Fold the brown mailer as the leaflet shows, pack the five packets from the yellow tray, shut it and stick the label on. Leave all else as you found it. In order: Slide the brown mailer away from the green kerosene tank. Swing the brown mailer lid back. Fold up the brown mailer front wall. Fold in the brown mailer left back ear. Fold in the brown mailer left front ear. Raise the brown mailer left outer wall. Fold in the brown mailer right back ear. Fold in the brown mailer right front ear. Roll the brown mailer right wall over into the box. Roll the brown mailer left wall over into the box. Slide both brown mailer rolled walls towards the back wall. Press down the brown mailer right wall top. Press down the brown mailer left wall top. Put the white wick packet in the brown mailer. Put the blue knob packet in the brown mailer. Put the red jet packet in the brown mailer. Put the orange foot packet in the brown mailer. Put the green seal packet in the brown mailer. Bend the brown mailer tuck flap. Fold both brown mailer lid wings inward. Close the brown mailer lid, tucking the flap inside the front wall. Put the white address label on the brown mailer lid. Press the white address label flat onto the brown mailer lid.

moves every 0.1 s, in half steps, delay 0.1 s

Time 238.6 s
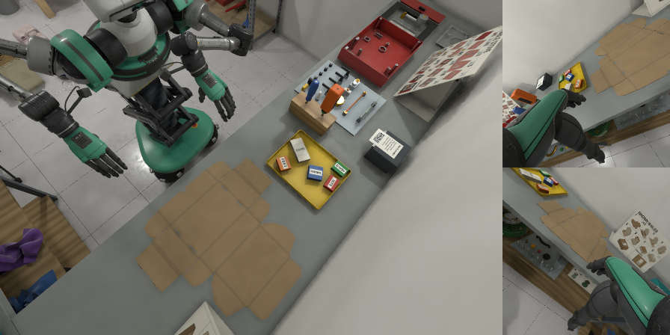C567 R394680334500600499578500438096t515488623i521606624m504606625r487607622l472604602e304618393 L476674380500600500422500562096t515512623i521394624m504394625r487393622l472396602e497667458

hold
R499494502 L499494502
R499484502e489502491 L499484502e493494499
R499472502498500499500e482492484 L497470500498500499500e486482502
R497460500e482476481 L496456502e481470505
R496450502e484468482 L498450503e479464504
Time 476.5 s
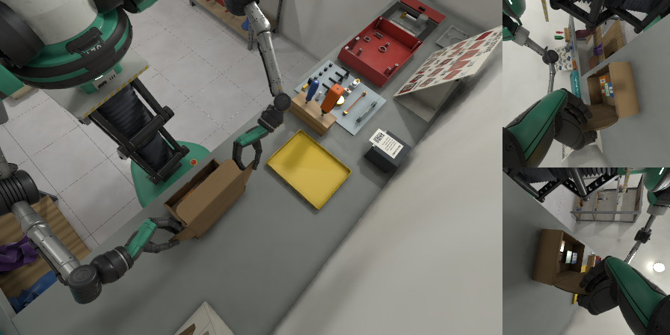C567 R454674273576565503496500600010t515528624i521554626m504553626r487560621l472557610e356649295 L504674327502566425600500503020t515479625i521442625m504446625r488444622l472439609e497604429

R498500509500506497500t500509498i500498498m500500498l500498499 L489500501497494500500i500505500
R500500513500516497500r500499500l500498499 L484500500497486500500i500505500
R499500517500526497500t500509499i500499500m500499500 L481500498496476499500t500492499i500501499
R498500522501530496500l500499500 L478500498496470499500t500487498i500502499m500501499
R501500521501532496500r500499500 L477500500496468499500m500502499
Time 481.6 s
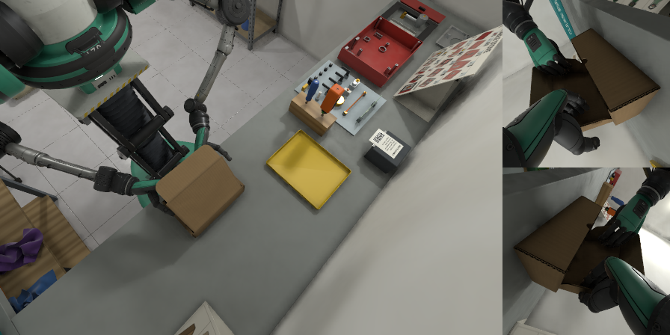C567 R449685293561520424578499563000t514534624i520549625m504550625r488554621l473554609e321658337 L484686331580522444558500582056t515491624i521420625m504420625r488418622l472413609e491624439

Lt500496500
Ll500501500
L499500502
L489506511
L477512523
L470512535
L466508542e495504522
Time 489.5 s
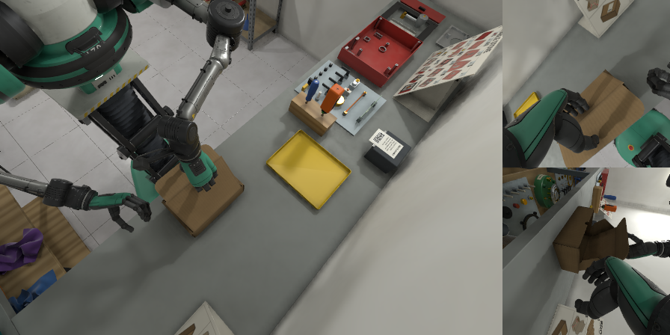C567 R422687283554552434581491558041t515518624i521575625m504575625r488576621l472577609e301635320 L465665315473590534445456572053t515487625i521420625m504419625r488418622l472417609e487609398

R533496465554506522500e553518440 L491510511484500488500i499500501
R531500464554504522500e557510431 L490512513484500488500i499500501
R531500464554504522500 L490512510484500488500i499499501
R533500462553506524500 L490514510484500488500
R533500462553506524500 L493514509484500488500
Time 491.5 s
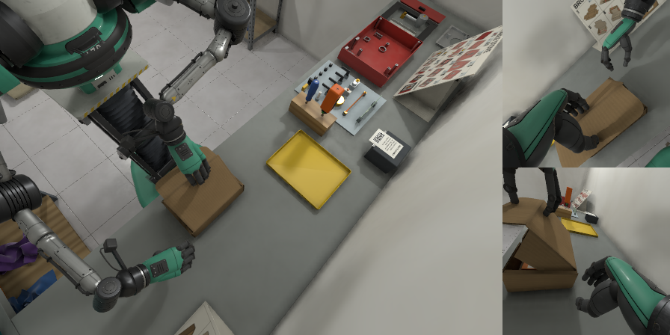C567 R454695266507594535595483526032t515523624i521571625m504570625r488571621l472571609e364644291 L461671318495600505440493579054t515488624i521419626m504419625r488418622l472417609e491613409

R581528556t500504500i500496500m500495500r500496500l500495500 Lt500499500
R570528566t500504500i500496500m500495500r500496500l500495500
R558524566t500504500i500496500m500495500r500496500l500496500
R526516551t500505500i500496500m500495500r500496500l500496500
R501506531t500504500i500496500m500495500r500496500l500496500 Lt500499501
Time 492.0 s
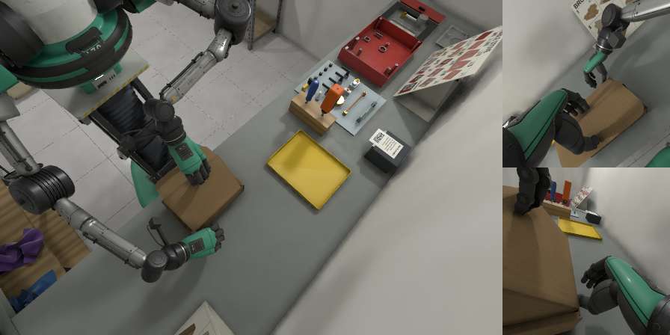C567 R475703281507594534595484525019t515529624i521565625m504562625r488565621l472563609e379646298 L461671318495600505440493579054t515488624i521419626m504419625r488418622l472417609e491613409

R492502514t500504500i500496500m500495500r500496500l500496500
R493500505t501505500i500496500m500495500r500496500l500496500 Lt500498501
Ri500496500m500495500r500496500l500496500 Lt501497500
Rt501505500i500495500m500495500r500496500l500496500
Rt501505500i500495500r500496500l500496500 Lt501497500
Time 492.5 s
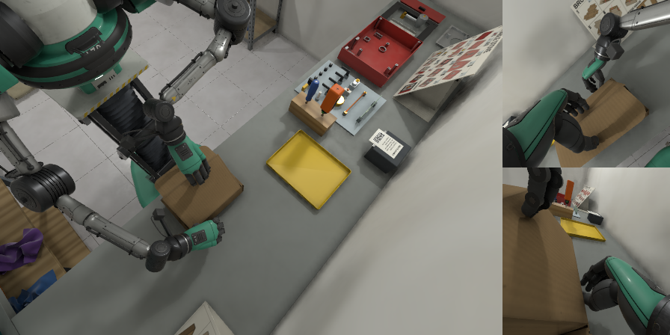C567 R474703285507594534595483525005t514536624i521559625m504554625r488559621l472557609e377648299 L461671318495600506440492579055t514489625i521419626m504419625r488418622l472417609e491613410

Rt501505500i500495500r500496500 L500502500498500499500t501496500
Rt500505500i500495500r500496500 L498506503491500493500
Rt501503499i500498499m500499499r500496500 L494510508483500486500
Rt501507498i499496499m501498499r500497500 L493514509481500485500
Rt501507497i499496498 L494514508481500485500
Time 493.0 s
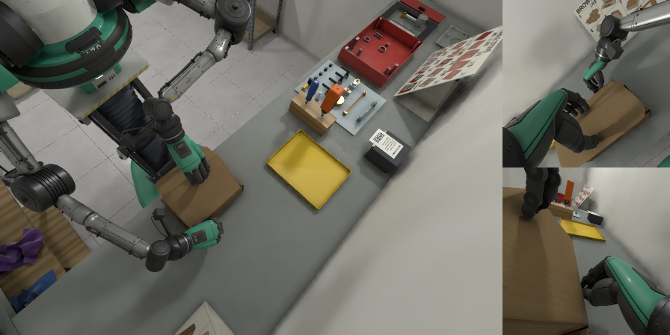C567 R474703285507594534595483525000t515541625i521552626m504551625r488553621l472553609e377648299 L460672319500600500440500580053t515487625i521419626m504419625r488418622l472417609e492614411

Rt500504499i500497499m500499500 L496514505483500489500
L499514502486500492500
Ri500498499 L500514500491500493500
L501514498491500493500
L501514498492500494500t502498499
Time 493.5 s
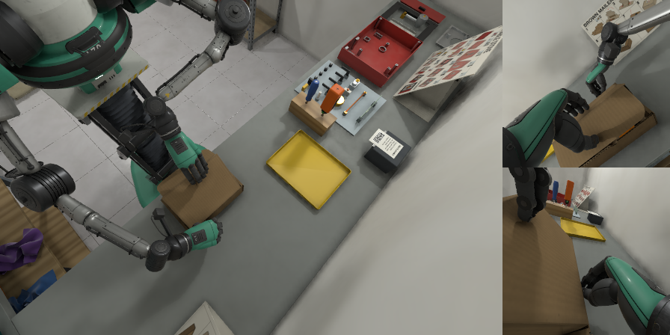C567 R474703286507594534595483525000t515542624i521552625m504550625r488551621l472553609e377648299 L460675320509599487441516579053t515487625i521419626m504419625r488418622l472417609e491617414

L503514500492500494500
Rt501503499 L504514498494500495500
L505514497495500496500
L504514495e500502497
L504514495496498499500
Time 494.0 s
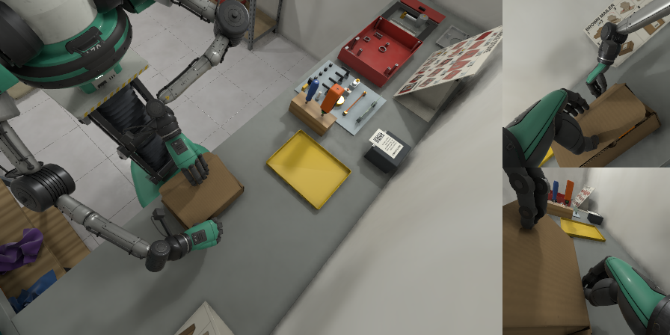C567 R474703285507594534595483525000t515543624i521553625m504550625r488551621l472553609e377648299 L460678319514597481442523578054t515488624i521419626m504419625r488418622l472417609e491620415

L507514495t501496501
L507514495497500498500
L507514495
L505514497
L505514497t501495500
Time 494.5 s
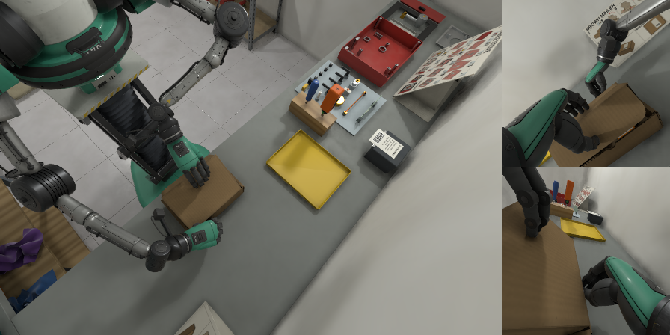C567 R474703285507594534595483525000t515543624i521553625m504550625r488551621l472553609e377648299 L461681318515597479442525578055t516489625i521419626m504419625r488418622l472417609e490621414

L504516495
L505516494t500494500
L505514494
L505510497t500496500r500502500l500502500
Lt500493500i500503500m500502500r500506500l500506500
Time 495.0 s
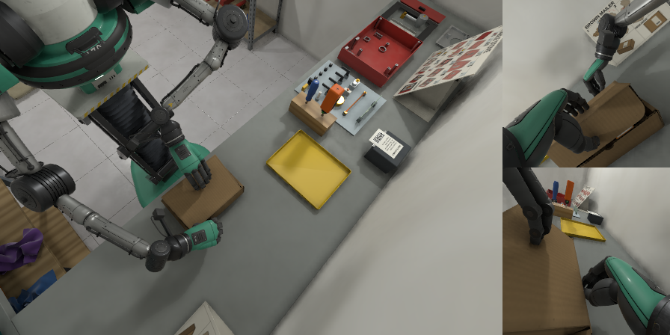C567 R474703285507594534595483525000t514543624i521553625m504550625r488551621l472553609e377648299 L462684318515597479442526577056t515490625i521419626m504419625r488418622l472417609e489623414

Lt500491500i500504500
hold
hold
Lt501492499
hold
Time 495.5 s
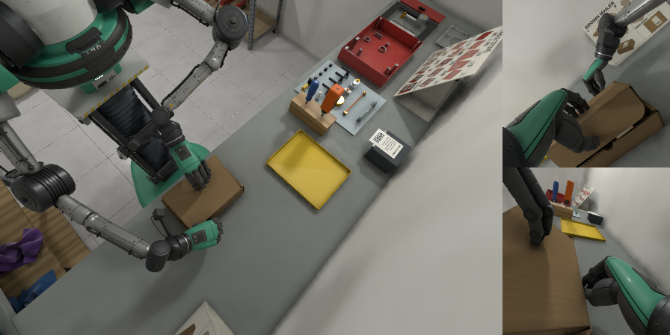C567 R474703285507594534595483525000t514543624i521553625m504550625r488551621l472553609e377648299 L462685318515597479442526577055t515490625i521420626m505420625r488424622l472422609e489623414

L500508500
L499512502498498499500t500493500i500502500
L499516502497500498500t500495500i500501500m500501500
L500514503497500498500
L500514503497500498500t501495500i499500500
L500516503497500498500t501492500i500501500
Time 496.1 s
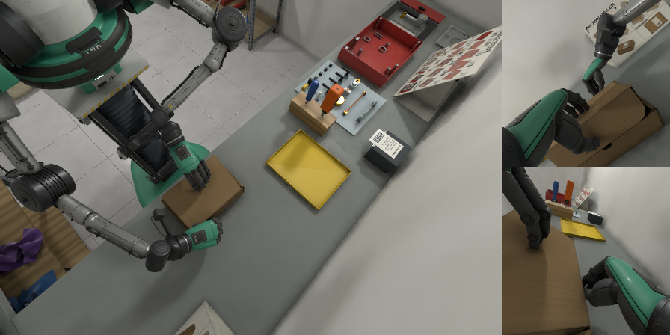C567 R474703285507594534595483525000t514543624i521553625m504550625r488551621l472553609e377648299 L461686318517596476443529577056t515491625i521420626m504420625r488424622l472422609e489624415

L500516503t501490500
L500518503i500502500e498502496
L499522502r500502499
L499526502503498502500i500504500
L502526501509498507500t500492499r500502499
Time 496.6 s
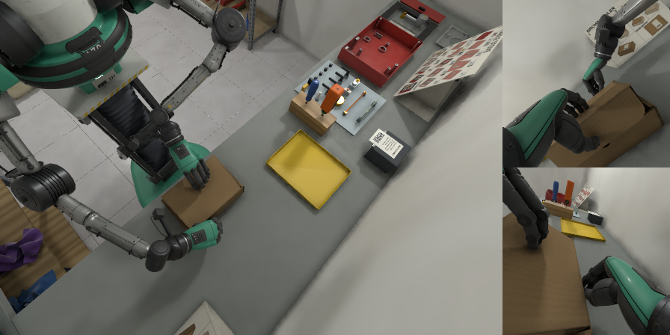C567 R474703286507594534595483525000t514543624i521553625m504550625r488551621l472553609e377648299 L461687318519595474444532576057t515490625i521419626m504418625r487423622l472422609e489625415

L503528500518500512500m500504500r500501500
L503532500522500515500
L503534500522500517500
L505528497516500512500
Lr500501500
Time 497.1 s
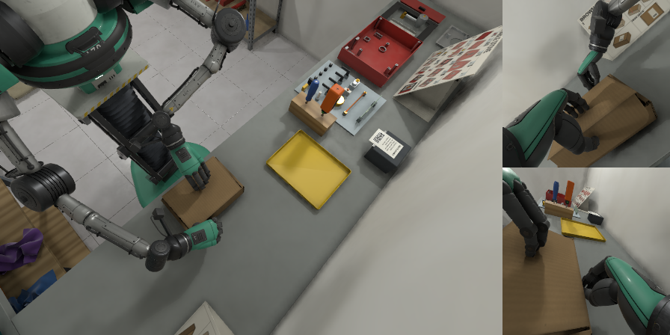C567 R474703286507594534595483525000t514543624i521553625m504550625r488551621l472553609e377648299 L460691319511598484441519579055t515490624i521421626m504420625r487423622l472422609e488625413

Lt500494500
Lt500495500i500500499
Rt502505498i500496499 Lt500496500m500501500
Rt502506498m500498499 Li500499500
Lt500496500
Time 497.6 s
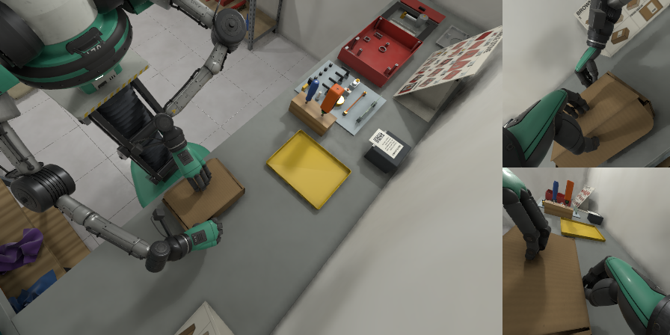C567 R474703285507594534595483525000t514543624i521553625m504550625r488551621l472553609e377648299 L461691319509599487441516579055t515490624i521422625m504420625r487424622l472422609e488624413

hold
Lt500495500i500501500
Lt500494500
R502500501500502500500 L500500500500502500500
R507500498500506500500 L495496506500506500500
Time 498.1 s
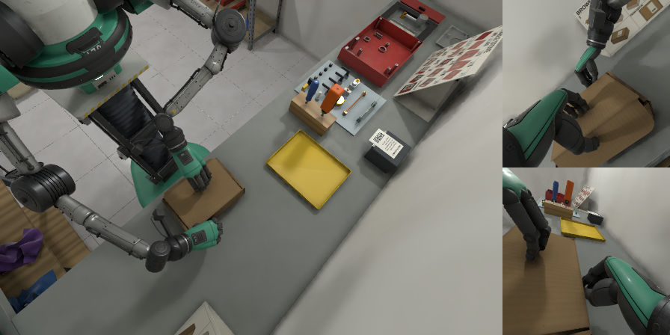C567 R474703285507594534595483525000t514543624i521552625m503550625r488551621l472553609e377648299 L461691319509599487441516579055t515491624i521421625m504420625r487424622l472422609e488624413

R514500498500510500500 L493490509500508500500t500495500
R521500509 L494482508498506499500t500497500e508486506
R524500519 L495478506t500500501i500498500m500498500r500494500l500495500e508484503
R525500523 L496476505497500498500t500501500
R524498521 L498476503497500498500l500495500
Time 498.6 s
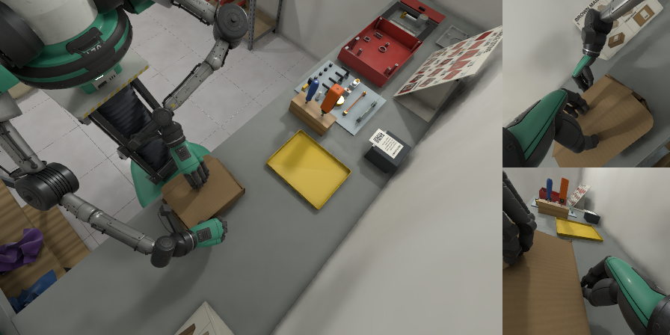C567 R479703287509594534596483521000t515543624i522553626m503550625r488551621l472553609e379648300 L459688321509599486444517581052t515487625i521420625m504420625r487421622l472420609e490622414

R515500520 L498476503497500498500r500499500
R506500518t501504499 L498476503497500498500
R500500510t501502499i499498499m501499499 L499474502
L501476498
L501476498
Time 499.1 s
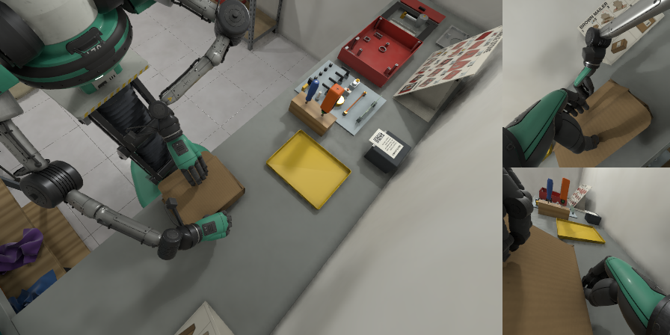C567 R482703291509594534596483521000t515543624i521553625m504550625r488551621l472553609e381649301 L459680321511598483445520581054t515488624i521419625m504419625r487419622l472416609e491620416

Rm500499500 L501478498498500499500
L501486498
hold
hold
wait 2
L493506509495500496500
